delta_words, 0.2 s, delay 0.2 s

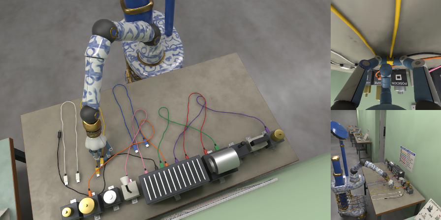R -273 1071 216, 2 83 -55, 89 -26 -36, 15, tips 0 -4 144, 12 19 141, 18 -10 95. Base. Camera 1086, 2 92 40, 100 -2 0

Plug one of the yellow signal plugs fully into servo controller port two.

R left 2 up 34 away 37 tipaway 0 close 15t500514491i485479487m500500500
